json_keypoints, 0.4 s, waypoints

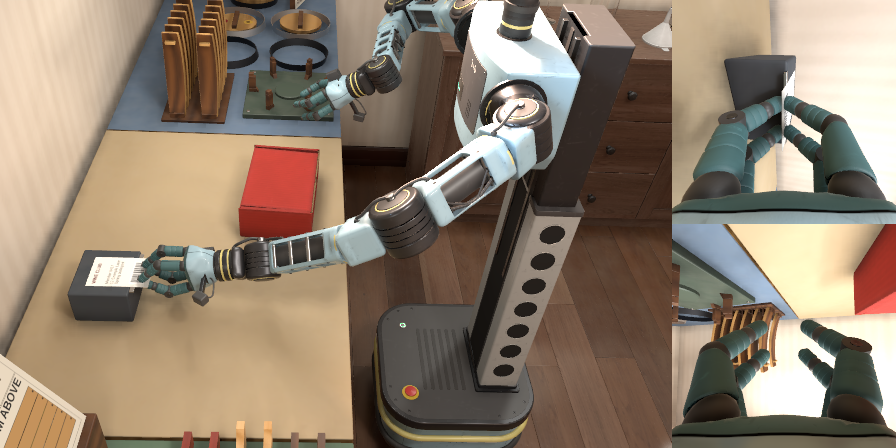R 454 -219 954, 81 -23 -54, 28 96 0, 33, tips 18 -25 131, 19 25 131, -19 25 131, -19 -25 131. L 740 315 896, 98 1 -17, 17 0 98, 0, tips 19 6 131, 19 -6 130, -19 -6 130, -19 6 130. Base. Camera 444 1194 1803, -5 -75 -66, -100 1 5
{"right": {"points": [356.8, -191.5, 1018.9, 446.4, -245.0, 954.0, 461.1, -193.7, 953.9], "thumb": [18.3, -24.7, 131.0], "index": [18.6, 24.9, 131.0], "middle": [-18.6, 24.7, 131.2], "ring": [-18.6, -24.8, 130.8]}, "left": {"points": [621.8, 313.4, 916.4, 741.8, 314.5, 905.5, 738.3, 314.5, 885.8], "thumb": [18.6, 5.8, 130.6], "index": [18.6, -5.7, 130.3], "middle": [-18.6, -5.6, 130.3], "ring": [-18.6, 6.0, 130.3]}, "base": [0.0, 0.0, 0.000]}

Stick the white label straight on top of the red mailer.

{"right": {"points": [357.5, -191.4, 1018.6, 447.3, -245.4, 954.3, 462.0, -194.5, 953.9], "index": [18.6, 24.3, 130.5], "middle": [-18.6, 25.1, 131.2], "ring": [-18.6, -24.9, 130.7]}, "left": {"points": [610.0, 314.4, 919.0, 729.8, 314.7, 907.5, 726.2, 314.7, 887.8], "thumb": [18.6, -6.9, 124.3], "index": [18.6, 10.7, 121.4], "middle": [-18.6, 10.4, 121.5], "ring": [-18.6, -10.3, 121.2]}, "base": [0.1, 0.2, 0.000]}
